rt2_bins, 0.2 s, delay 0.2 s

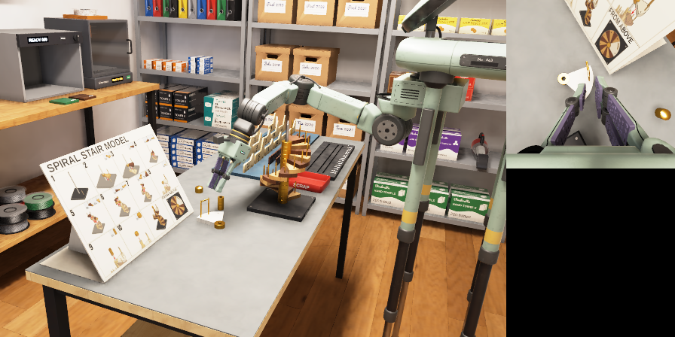R 618 478 100, 18 46 -87, 93 -37 0, 16. Base. Camera -67 1512 604, 45 -83 -34, -87 -49 4

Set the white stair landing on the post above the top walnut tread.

0 129 131 124 128 128 128 221 128 128 128
